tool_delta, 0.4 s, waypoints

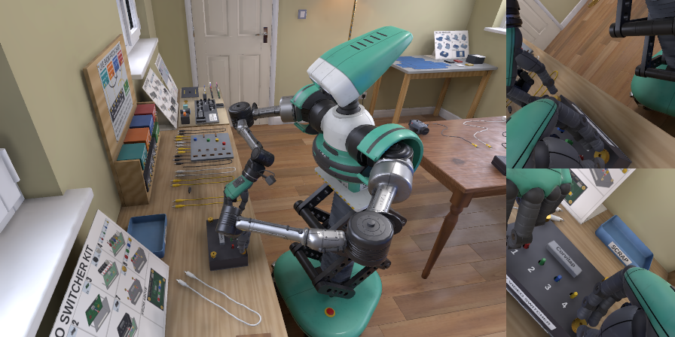R -52 722 838, 1 100 0, -92 1 -40, 4, tips 15 37 124, 24 57 125, 6 57 125, -10 40 66, -21 39 60. L -27 723 675, -1 100 -2, -16 -2 -99, 10, tips 15 -37 125, 23 -56 125, 7 -69 130, -10 -40 66, -21 -39 59. Base. Camera 805, 0 54 84, 100 -1 0

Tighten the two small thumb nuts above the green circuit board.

R498499499499500402501t500500500i500500500m500499500r500500500l500500500 L500499500502500402495t500500499i500500500m499511496r500500500l499500499 B500500500
